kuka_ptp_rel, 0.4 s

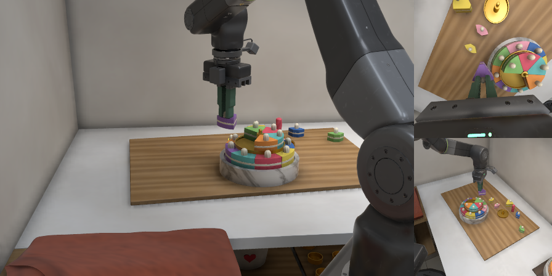R joints 25 48 67 0 65 70, 569 -312 131, 1 0 -100, -100 10 -1, 11. Torso joints 445. Base. Camera -46 599 462, 56 -76 -34, -80 -59 0

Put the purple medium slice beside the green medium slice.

PTP_REL {A1 0.05, A2 -5.53, A3 5.78, A4 -0.01, A5 0.29, A6 37.33}
GRIP(0.0)
